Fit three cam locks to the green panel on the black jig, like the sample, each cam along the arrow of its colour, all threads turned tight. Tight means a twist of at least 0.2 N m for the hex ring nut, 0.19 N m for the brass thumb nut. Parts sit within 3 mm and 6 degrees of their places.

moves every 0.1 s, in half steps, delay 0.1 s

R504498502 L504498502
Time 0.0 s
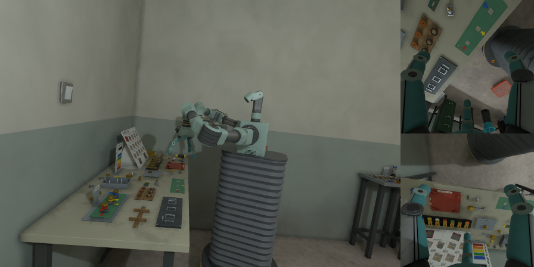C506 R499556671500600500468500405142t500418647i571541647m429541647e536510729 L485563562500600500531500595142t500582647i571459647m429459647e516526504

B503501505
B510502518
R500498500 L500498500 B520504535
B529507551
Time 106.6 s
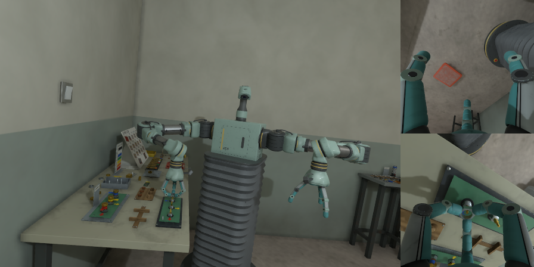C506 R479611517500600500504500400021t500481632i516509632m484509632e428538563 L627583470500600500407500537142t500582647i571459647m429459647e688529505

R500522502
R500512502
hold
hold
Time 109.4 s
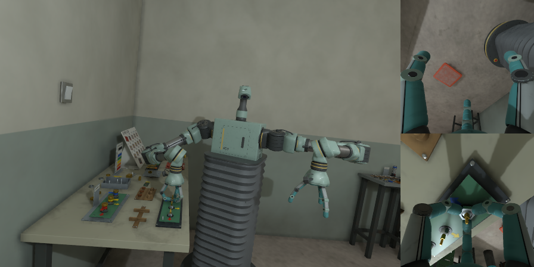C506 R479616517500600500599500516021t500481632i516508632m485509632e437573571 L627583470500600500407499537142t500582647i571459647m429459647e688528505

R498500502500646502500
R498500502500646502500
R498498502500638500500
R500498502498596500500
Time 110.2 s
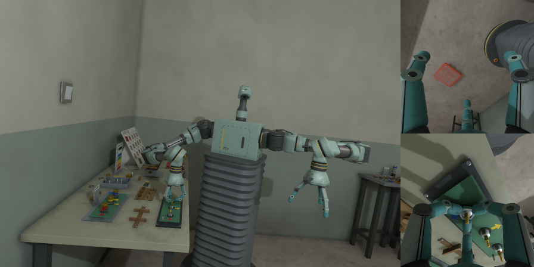C506 R479616517500600500550500413021t500481632i516508632m484509632e436573571 L627583470500600500407500537142t500582647i571459647m429459647e688528505

Rt500503499i495498498m504496498
Rt500501499i498499499m501499499
Rt500499500i501500500m499500500
Rt500498500i502501500m498501500
Rt500497500i503502500m497502500
Rt500496500i503502500m497502500
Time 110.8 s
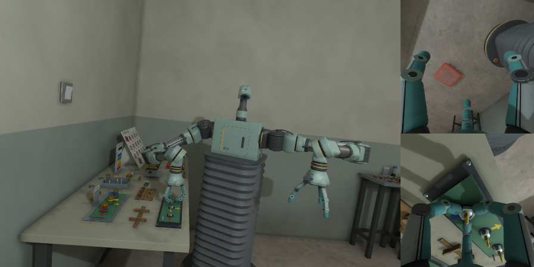C506 R479616517500600500550500413024t500479632i518509632m483509632e436573571 L627583470500600500407499537142t500582647i571459647m429459647e688528505

Rt500497500i503502500m497502500
hold
Ri501502501m498501501
Rt500499501i501501501m499501501
R498496504500492500500i501501501e494490497
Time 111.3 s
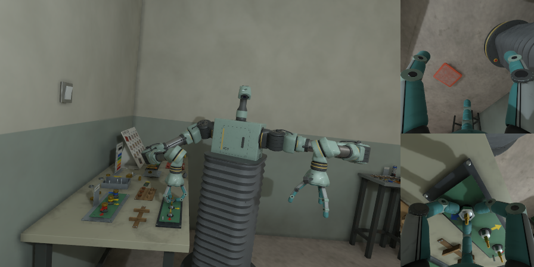C506 R479616517500600500550500413032t500476632i521512632m479511632e437573571 L627583470500600500407499537142t500582647i571459647m429459647e688528505

R498496502500454500500e479456492
R498494502500408500500e466422484
R500494502500376500500
R500496504500366498500
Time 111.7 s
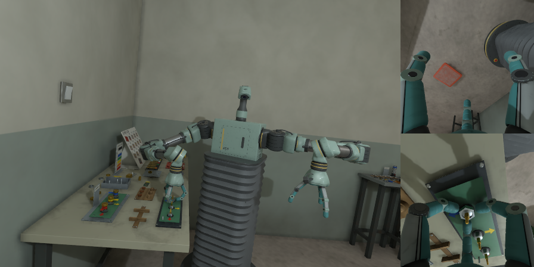C506 R479616517499600500576500435033t500475633i522512633m479512633e434567569 L627583470500600500407500537142t500582647i571459647m429459647e688529505

R500496504500366498500
R500496504500366498500
R500496502500364500500
R500498502500364500500
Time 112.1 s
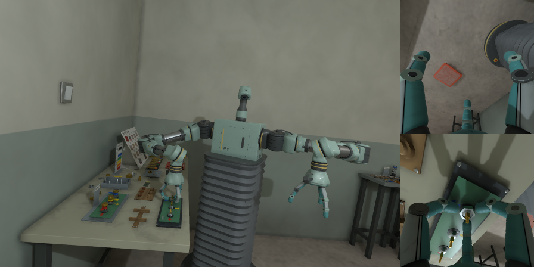C506 R479616517500600500599500512033t500475633i522512633m479512633e430557568 L627583470500600500407500537142t500582647i571459647m429459647e688529505

R500498502500364500500
R500498504500364500500
R500498504500364500500
R500496502500364500500
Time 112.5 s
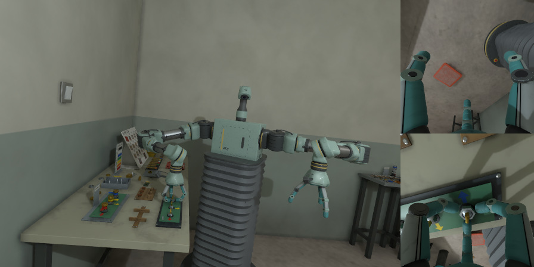C506 R479616517500600500558500582033t500475633i522512633m479512633e429550566 L627583470500600500407500537142t500582647i571459647m429459647e688529505

R500496502500364500500e498456486
R500496502500364498500
R500498502500364498500
R500498502500364500500
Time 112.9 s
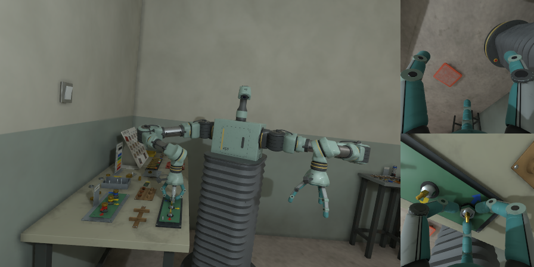C506 R479615517500600500478500598033t500475633i522512633m479512633e428542563 L627583470500600500407500537142t500582647i571459647m429459647e688529505

R500498502500364500500
R500496504500364500500
R498496504500366500500
R498496504500364500500
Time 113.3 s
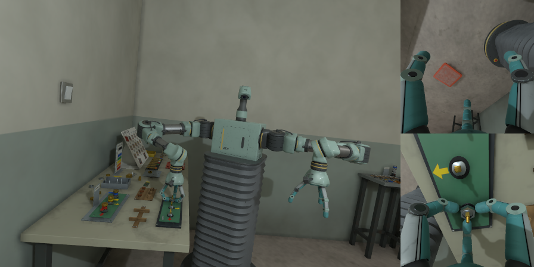C506 R479615517500600500413500549033t500475633i522512633m479512633e428536561 L627583470500600500407500537142t500582647i571459647m429459647e688529505

R500498502500364500500
R500498502500364498500
R500498502500364498500
R500498502500364500500
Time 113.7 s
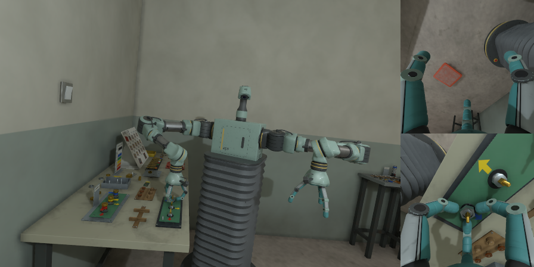C506 R479615517500600500405500468033t500475633i522512633m479512633e429529559 L627583470500600500407500537142t500582647i571459647m429459647e688529505

R500498502500364500500
R500496502500364500500
R500496502500364500500
R500496504500372500500
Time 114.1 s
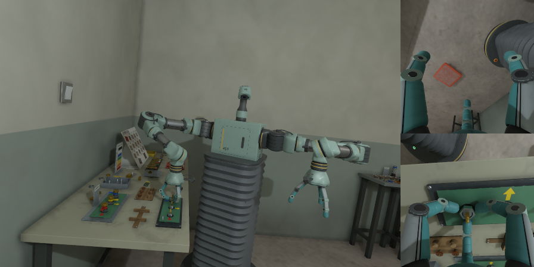C506 R479615517500600500460500408033t500475633i522512633m479512633e431523556 L627583470500600500407500537142t500582647i571459647m429459647e688529505

R500498504500410500500
hold
R500498502500488500500
hold
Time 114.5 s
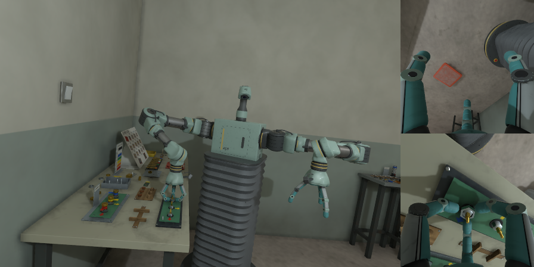C506 R479615517500600500509500400033t500475633i522512633m479512633e432518554 L627583470500600500407499537142t500582647i571459647m429459647e688529505

hold
Rt500505500i496498500m504498500
R498500502t500506500i495498500
Ri495498500m505497500
R498500502500508500500t500504500i495497500m502499500
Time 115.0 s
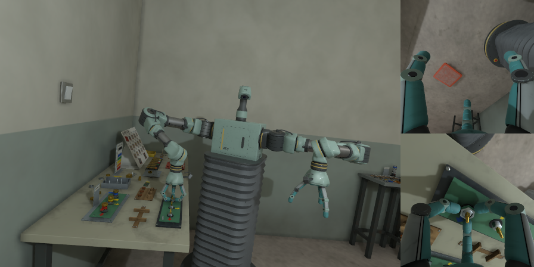C506 R479615517500600500509500400027t500479633i519511633m481511633e433518554 L627583470500600500407499537142t500582647i571459647m429459647e688529505

R500500502500546500500t500502498i495497497m505497497
R500500502500590500500t500509493i485491489m515491489
R500500502500624500500t500516487i477487479m523486479
R500498504500634500500t500514490i480489483m520488483
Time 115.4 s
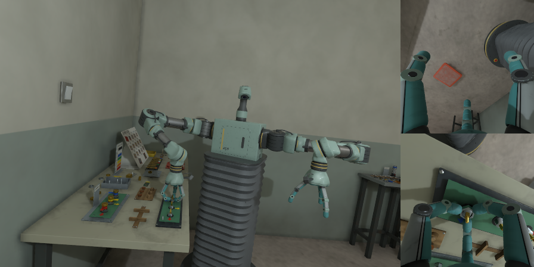C506 R479615517500600500486500401022t500481632i516509632m483510632e432520555 L627583470500600500407499537142t500582647i571459647m429459647e688529505

R500498504498636500500t500514490i481488483m522490483
R500498504498636500500t500515490i481485482m524491482
R500498504498636500500t500517489i479483479m526490479
R500498504500636500500
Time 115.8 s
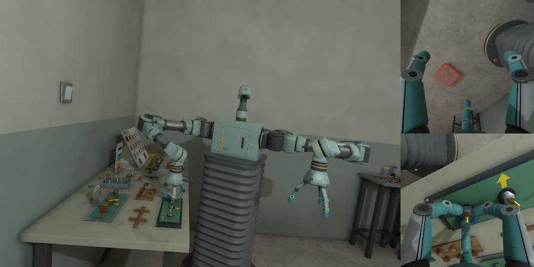C506 R479616517500600500417500444020t500482631i514511632m483506631e430527558 L627583470500600500407499537142t500582647i571459647m429459647e688529505

R500498504500636500500m526491478
R500498504500636500500t500516488
R500498504500636500500i480482478
R500498502500636502500
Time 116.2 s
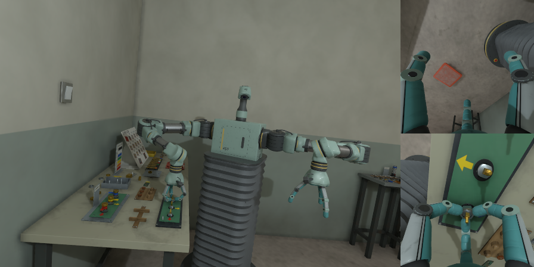C506 R479615517500600500403500523020t500482631i514511632m483506632e428534561 L627583470500600500407499537142t500582647i571459647m429459647e688529505

R500498502500636502500
R500498502500636502500
R500498502500636500500i480481478m527492478
R500498502500636500500
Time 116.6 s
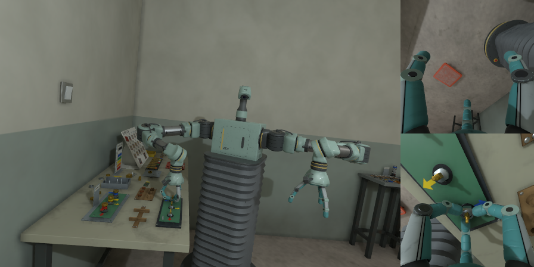C506 R479616517500600500452500588020t500482631i514511632m483506632e428541563 L627583470500600500407499537142t500582647i571459647m429459647e688529505

R500498504500636500500
R500498504500636502500
R500498504500636500500
R500498502500636500500
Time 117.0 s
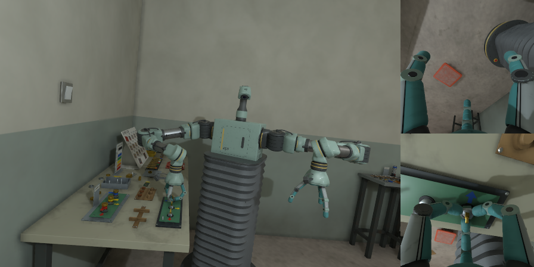C506 R479616517500600500533500594020t500482631i514511632m483506632e428548565 L627583470500600500407499537142t500582647i571459647m429459647e688529505

R500500502500636500500i480480478m527493478e507534507
R500500502500636502500
R500498502500636500500
R500498502500636500500
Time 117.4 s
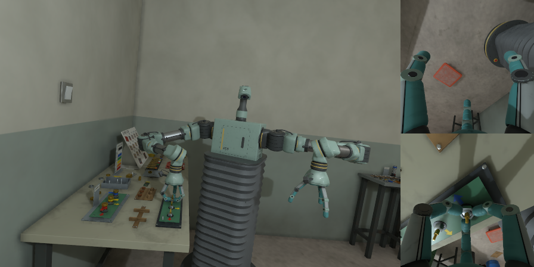C506 R479616517500600500596500529020t500482631i514511632m483507632e430556567 L627583470500600500407499537142t500582647i571459647m429459647e688528505

R500500502500636500500
R500500502500634500500i481479477m528494478
R500500502500636500500
R500500504500628500500
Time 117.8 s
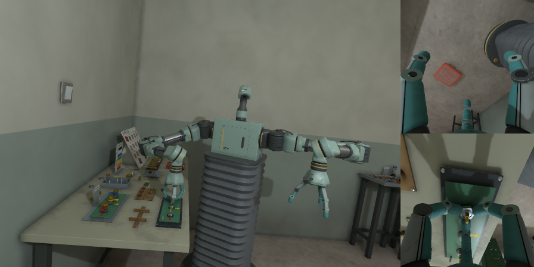C506 R479616517500600500591500458020t500482631i514510632m484507632e432562569 L627583470500600500407499537142t500582647i571459647m429459647e688528505

R500500504500590500500
R500500504500544500500
hold
hold
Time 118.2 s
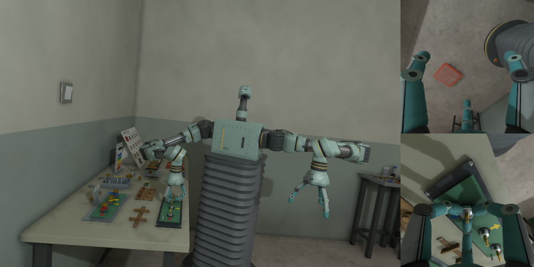C506 R479616517500600500550500414019t500482632i515509632m484508632e434567570 L627583470500600500407499537142t500582647i571459647m429459647e688528505

hold
Rt500509494i488490490m514495490
Rt500499500i499500500m501500500
Rt500498500i501501500m499501500
Rt500497500i503501500m498502500
Rt500496500i504501500m497502500
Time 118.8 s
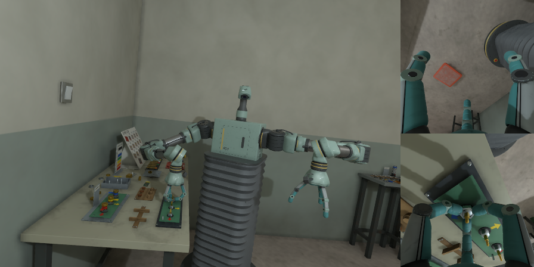C506 R479615517500600500550500414021t500481631i515510632m484509632e434567570 L627583470500600500407499537142t500582647i571459647m429459647e688528505

Rt500495500i505502500m495503500
Rt500496501m495503501
Rm497502501
hold
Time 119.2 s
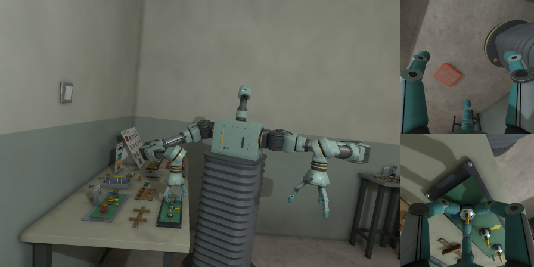C506 R479616517500600500551500414031t500476632i520512632m479512632e434568570 L627583470500600500407500537142t500582647i571459647m429459647e688528505

hold
R500496502500474500500
R500496502500428500500
R498494502500384500500
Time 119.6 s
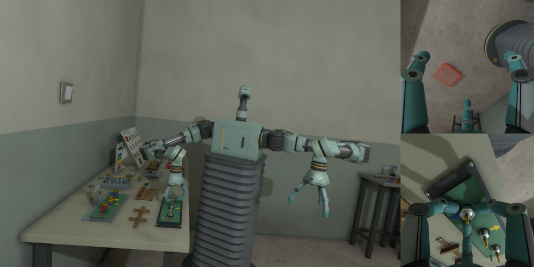C506 R479616517500600500558500418034t500475633i521513632m478512633e434567570 L627583470500600500407500537142t500582647i571459647m429459647e688528505

R498496502500364500500
R500496502500358500500
R500498504500358498500
R500498504500356498500i501500501
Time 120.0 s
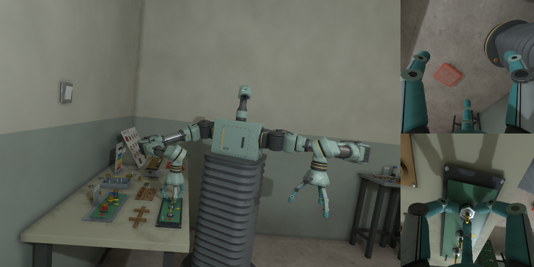C506 R479615517500600500599501486034t500475633i521513632m478512633e431560568 L627583470500600500407500537142t500582647i571459647m429459647e688528505

R500498504500358498500
R500498502500358500500
R500498502500358500500
R500496502500358500500
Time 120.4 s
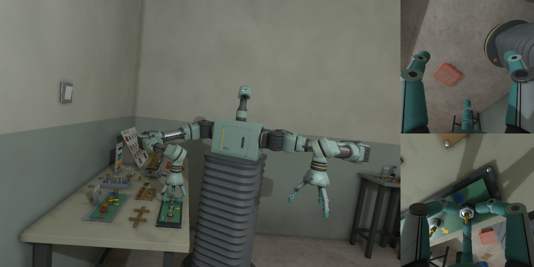C506 R479615517500600500574500567034t500475633i522513633m478512633e429552566 L627583470500600500407500537142t500582647i571459647m429459647e688528505

R500496502500358498500
R500496502500356498500
R500498502500356498500
R500498502500356500500
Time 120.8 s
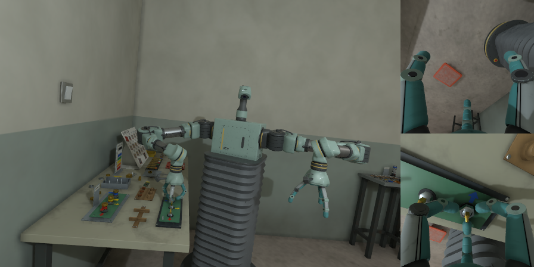C506 R479615517500600500495500600034t500475633i522513633m478512633e428545564 L627583470500600500407500537142t500582647i571459647m429459647e688528505

R500498502500358500500
R500498502500358500500
R500498504500358498500
R500498504500358498500
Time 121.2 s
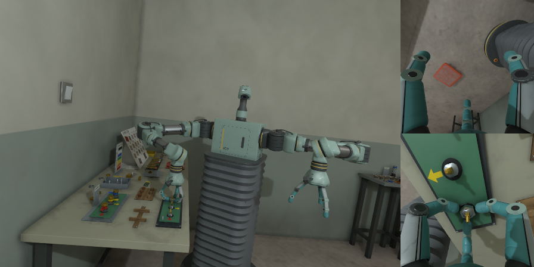C506 R479615517500600500414499551034t500475633i522512633m478512633e428536561 L627583470500600500407500537142t500582647i571459647m429459647e688528505

R498498504500358498500
R498498502500358500500
R500498502500356500500
R500498502500356500500
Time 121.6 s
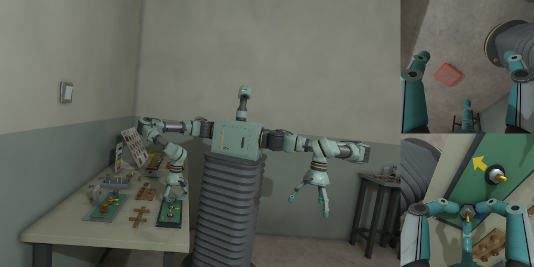C506 R479616517500600500403500478034t500475633i522512633m478512633e429531560 L627583470500600500407500537142t500582647i571459647m429459647e688528505

R500498504500356498500
R500496502500384498500
R500496502500430500500
hold
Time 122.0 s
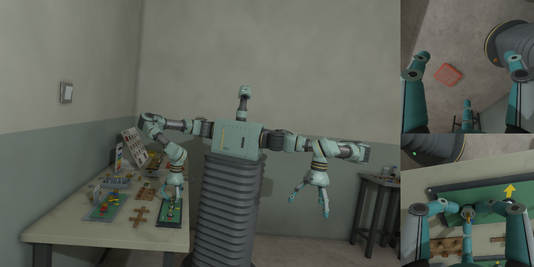C506 R479615517500600500448500414034t500475633i522512633m478512633e430524557 L627583470500600500407499537142t500582647i571459647m429459647e688528505

hold
hold
R500500502t500504500i496498500m504498500
R500500500t500505500i495497500
Rm505498500
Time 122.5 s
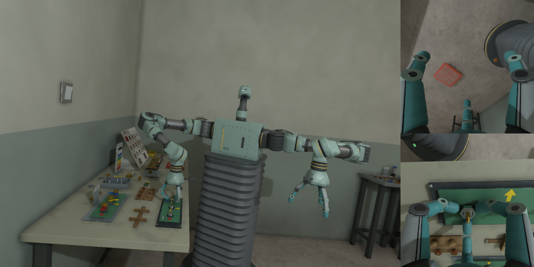C506 R479615517500600500453500411033t500475633i521512633m478512633e431523556 L627583470500600500407500537142t500582647i571459647m429459647e688528505

R498500502500508498500t500504500i495497500m505498500
R498500502500546498500t500503500i495497500m504497500
R500500504500590500500t500503500i498499500m500499500
R500498504500622500500t500502498i494497496m505497497e495532510
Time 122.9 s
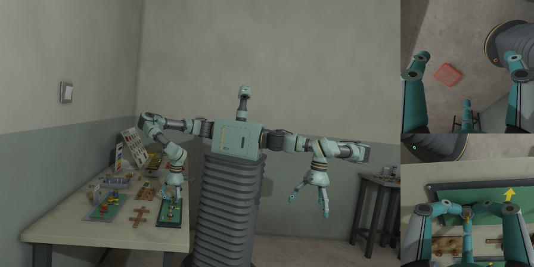C506 R479616517500600500447500415022t500481633i516509634m483510633e430524557 L627583470500600500407499537142t500582647i571459647m429459647e688528505

R500500504500634502500t500510493i484492487m516491488
R500500504498636500500t500516488i476487478m524486479
R500498504498636500500t500518487i474486476m525485477
R500498504498634500500
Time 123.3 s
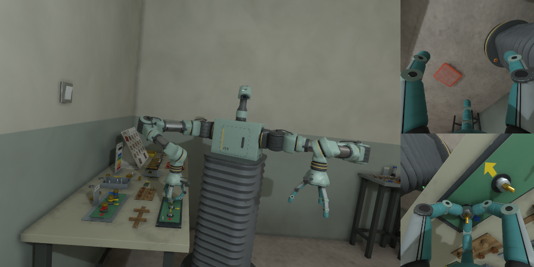C506 R479616517500600500403500477019t500482631i515509632m484509632e429530559 L627583470500600500407499537142t500582647i571459647m429459647e688528505

R500498504500634500500
R500498504500634500500
R500498504500636500500
R500498504500636500500
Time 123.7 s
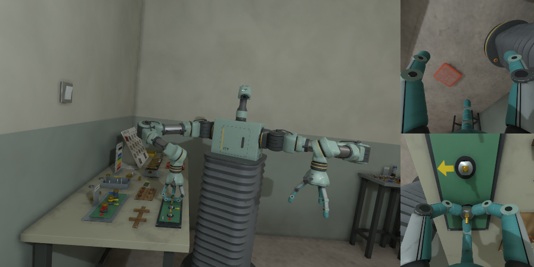C506 R479616517500600500417500555019t500482632i515509632m484509632e428537562 L627583470500600500407499537142t500582647i571459647m429459647e688528505

R500498504500634500500
R500498504500634502500
R502498502500634502500
R502498502500636500500e506534505
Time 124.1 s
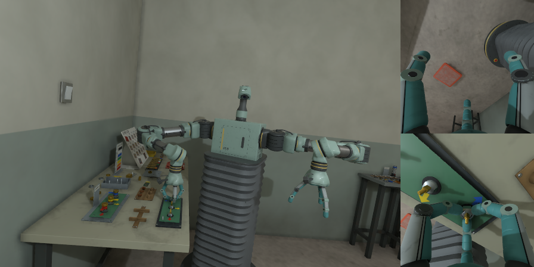C506 R479616517500600500484500599019t500482632i515509633m484509632e428544564 L627583470500600500407499537142t500582647i571459647m429459647e688528505

R500498502500634500500
R500498502500634500500
R500498502500634500500
R500498502500636500500
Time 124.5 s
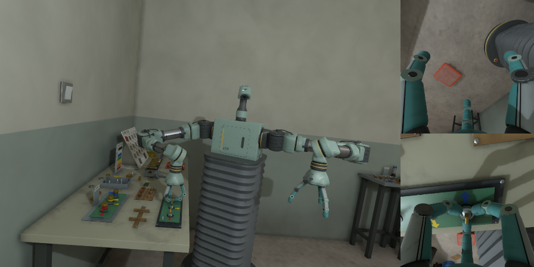C506 R479616517500600500562500578019t500482632i515509633m484509632e429550566 L627583470500600500407500537142t500582647i571459647m429459647e688528505

R500498502500636500500
R500500502500636500500
R500500502500634500500i476485476m526487477
R500498502500634500500
